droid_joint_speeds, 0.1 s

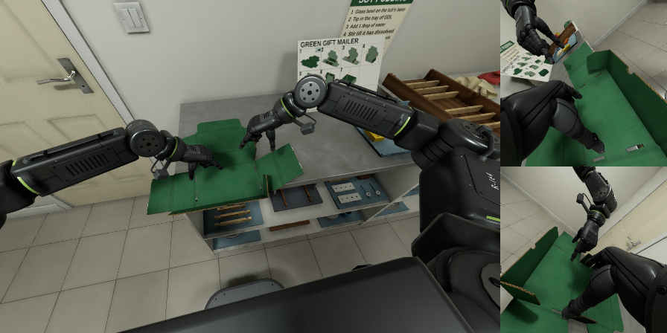R joints 76 54 -73 108 105 -59 -31, 476 -110 161, 1 12 -99, 19 98 12, 58, tips 13 -9 104, 12 86 105, 5 37 63, -8 34 56, -18 33 50. L joints 80 44 -90 108 93 -48 -20, 471 47 89, 2 -3 -100, -18 98 -4, 58, tips 11 9 104, 13 -87 104, 5 -37 62, -8 -34 56, -18 -33 50. Torso joints 711. Base. Head -12 52. Camera 126 -17 534, 60 -13 -79, -21 -98 0

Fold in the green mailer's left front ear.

[-0.05, -0.51, -0.35, -0.21, -0.63, 0.17, 0.56, 0.26, 0.000, 0.000, 0.000, 0.000, 0.000, 0.000, 0.000, 0.000, 0.000, 0.000, 0.000, 0.000, 0.000, 0.000, 0.000, -0.09, 0.75, 0.13, 0.54, 0.33, -0.03, -0.67, 0.25, 0.000, 0.000, 0.000, 0.000, 0.000, 0.000, 0.000, 0.000, 0.000, 0.000, 0.000, 0.000, 0.000, 0.000, 0.000, 0.003, 0.000, 0.000, 0.00, 0.00, 0.00]
